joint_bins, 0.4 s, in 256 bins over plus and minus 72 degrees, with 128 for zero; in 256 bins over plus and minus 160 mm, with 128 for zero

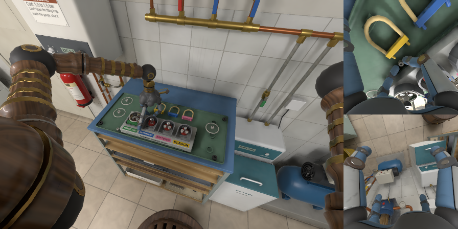R joints 1 96 83 95 -96 -97 -130, 516 -705 260, 0 0 -100, 84 54 0, 195, tips 0 -110 179, 109 0 179, 0 109 179, -109 0 179. L joints 54 96 -113 101 -84 71 -48, 643 339 24, -11 0 -99, -3 -100 0, 21, tips 0 20 179, 146 0 157, 0 -20 179, -148 0 155. Torso joints 344. Base. Camera 112 25 706, 63 21 -75, 32 -95 0

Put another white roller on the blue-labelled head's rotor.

128 128 128 128 128 128 128 255 128 128 128 128 128 128 128 128 128 128 128 128 128 128 128 128 128 128 128 15 128 123 128 128 128 128 128 132 128 128 128 128 128 128 128 128
